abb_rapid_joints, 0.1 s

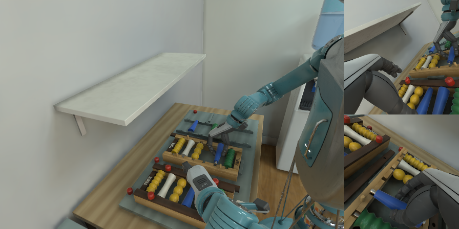R joints 47 19 -69 111 19 -85 81, 421 12 74, -13 26 -96, 99 0 -14, 19, tips 15 29 124, 22 62 126, 4 64 125. L joints -13 69 5 118 107 -34 -38, 420 283 170, 20 -39 -90, -70 59 -41, 96, tips 15 12 123, 21 -106 124, 4 -106 125. Torso joints 303. Base. Camera 315 623 618, 39 -77 -50, -91 -42 -6
T_ROB_R: MoveAbsJ [46.7,19.3,-69.3,111.1,19.2,-84.8,80.5], vmax, fine, tool0;
T_ROB_R: g_MoveTo 19.3;
T_ROB_R: Set_thumb [15.0,29.0,124.0];
T_ROB_R: Set_index [21.7,62.2,125.6];
T_ROB_R: Set_middle [3.8,64.3,125.1];
T_ROB_L: MoveAbsJ [-12.5,69.0,4.9,118.3,106.6,-33.5,-38.4], vmax, fine, tool0;
T_ROB_L: g_MoveTo 96.0;
T_ROB_L: Set_thumb [15.2,12.0,123.1];
T_ROB_L: Set_index [21.2,-105.6,124.2];
T_ROB_L: Set_middle [4.1,-106.2,125.3];
Set_torso [303.1];
Set_base [0.0,0.0,0.0];

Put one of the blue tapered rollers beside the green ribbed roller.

T_ROB_R: MoveAbsJ [47.5,19.2,-70.7,110.3,19.0,-84.5,81.7], vmax, fine, tool0;
T_ROB_R: g_MoveTo 4.7;
T_ROB_R: Set_thumb [16.8,43.2,119.5];
T_ROB_R: Set_index [21.0,52.3,121.6];
T_ROB_R: Set_middle [4.0,59.9,123.7];
T_ROB_L: MoveAbsJ [-12.4,68.9,4.8,118.3,106.6,-33.5,-38.4], vmax, fine, tool0;
Set_base [-0.1,0.0,0.0];
